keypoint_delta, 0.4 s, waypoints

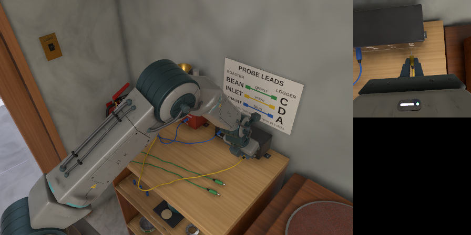R 208 731 683, 30 91 30, 71 0 -71, 10. Base. Camera 1629, -3 63 78, 100 5 0

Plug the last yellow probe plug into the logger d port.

R502499501508500494494501508 B500500500
